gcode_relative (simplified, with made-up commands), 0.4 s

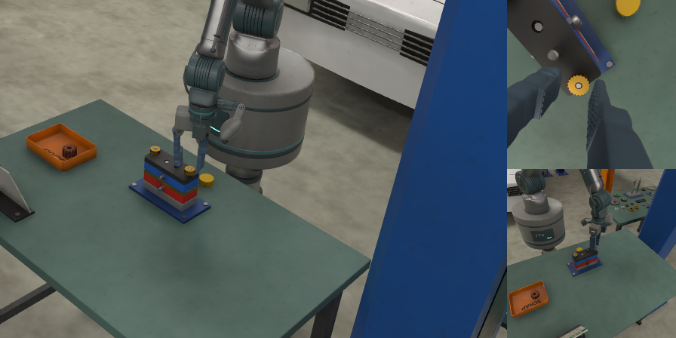R 432 293 142, 0 0 -100, -76 65 0, 34. Base. Camera 1369 1477 1170, -57 -60 -56, -77 62 12

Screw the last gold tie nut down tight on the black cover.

G91 G1 X-2.1 Y-13.0 Z-13.2 A0.0 B-0.2 C50.4 S33.9
